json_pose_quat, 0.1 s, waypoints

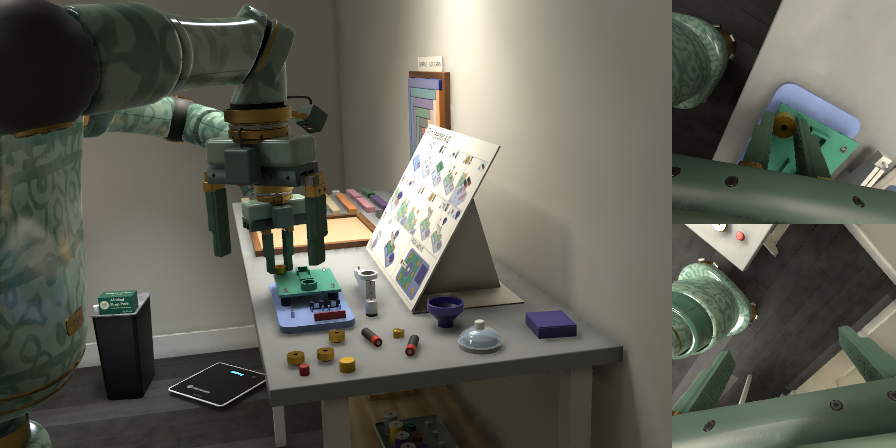R 444 -173 216, 0 0 -100, 89 -46 0, 110. L 406 323 56, 0 0 -100, 90 43 0, 22. Base. Camera 533 -935 414, -2 97 -22, 100 0 -5
{"right": {"position": [0.444, -0.173, 0.216], "rotation": [0.001, 0.853, 0.522, -0.002], "gripper": 0.110}, "left": {"position": [0.406, 0.323, 0.056], "rotation": [0.001, -0.533, -0.846, -0.002], "gripper": 0.022}, "base": [0.000, 0.000, 0.000]}

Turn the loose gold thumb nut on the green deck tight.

{"right": {"position": [0.445, -0.172, 0.216], "rotation": [-0.001, 0.851, 0.525, 0.003]}, "left": {"position": [0.405, 0.322, 0.055], "rotation": [0.002, -0.507, -0.862, -0.002], "gripper": 0.032}}
